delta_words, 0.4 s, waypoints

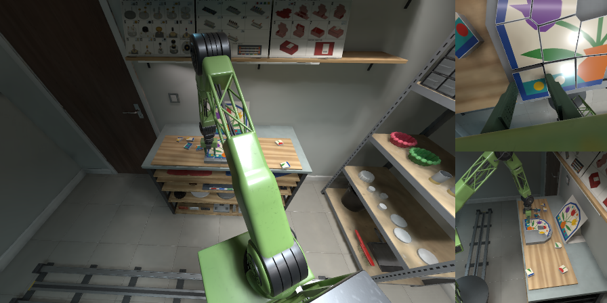R -126 802 781, 0 100 0, 100 0 -2, 53. Base. Camera 1740, 0 70 71, 100 0 0

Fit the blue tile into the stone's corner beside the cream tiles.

R up 1 open 15 B500500500
